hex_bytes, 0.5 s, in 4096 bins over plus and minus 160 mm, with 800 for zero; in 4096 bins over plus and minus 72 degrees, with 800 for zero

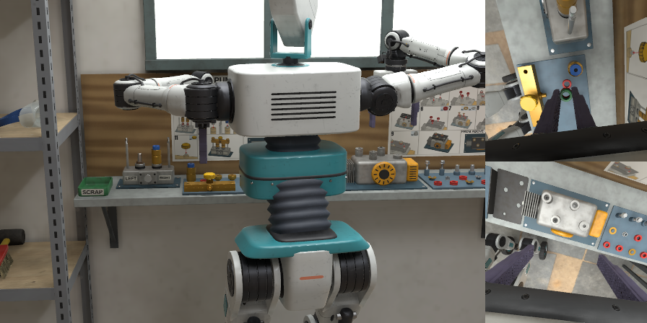R 475 410 2115, 0 100 0, 98 0 19, 128. L -134 541 2180, 0 100 0, -5 0 100, 23. Base. Camera 631, 0 25 97, 100 1 0

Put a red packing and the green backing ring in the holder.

8008008008008008000007FA814A1F800800800FFF800800800
